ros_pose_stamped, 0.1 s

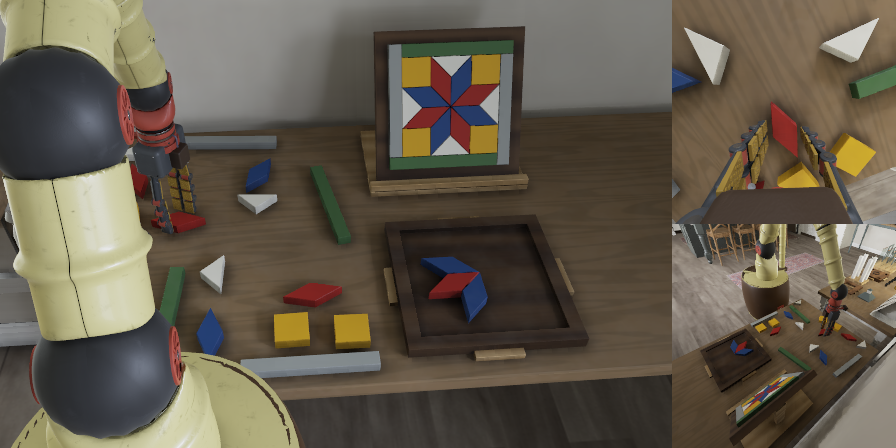R 600 52 32, -1 0 -100, -92 40 0, 53. Base. Camera -317 -177 870, 72 -6 -70, -8 -100 0
pose: {position: {x: 0.6000, y: 0.0522, z: 0.0320}, orientation: {x: 0.549, y: -0.836, z: -0.001, w: 0.002}}
gripper: {position: 0.0531}
base: {forward: 0.0000, left: 0.0000, turn_left: 0.000}

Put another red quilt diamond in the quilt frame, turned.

pose: {position: {x: 0.6001, y: 0.0522, z: 0.0321}, orientation: {x: 0.549, y: -0.836, z: -0.001, w: 0.002}}
gripper: {position: 0.0322}
base: {forward: 0.0001, left: -0.0001, turn_left: 0.000}
